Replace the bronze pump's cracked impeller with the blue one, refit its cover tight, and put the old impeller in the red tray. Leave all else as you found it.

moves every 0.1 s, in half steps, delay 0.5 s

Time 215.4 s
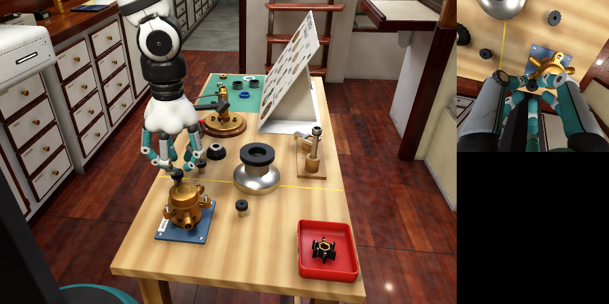C534 R471600394500600500434500424037t500472646i525492646m516521646r484521645l475492646e426446389

R570538482500402500500
R558542486499402498500
R544542488501400497500
R527536492502398499500
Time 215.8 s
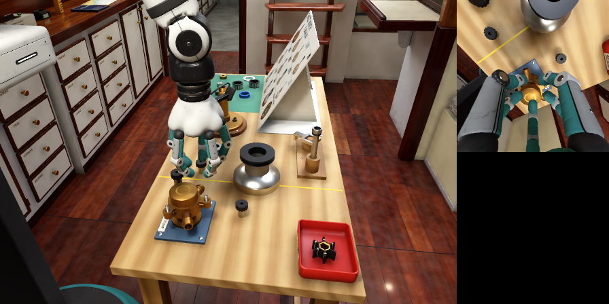C534 R485601391500600500503500400040t500471646i527492647m517522647r483523646l474492646e431450387

R513528494499398498500
R503516497499428498500
hold
R497500499500494500500
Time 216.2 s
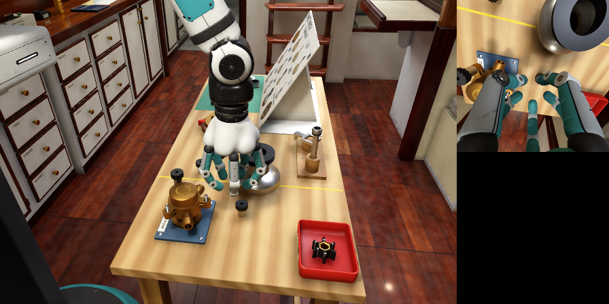C534 R500610387500600500571500430041t500471646i527492647m517523647r483523646l473492646e441461386

hold
hold
hold
hold
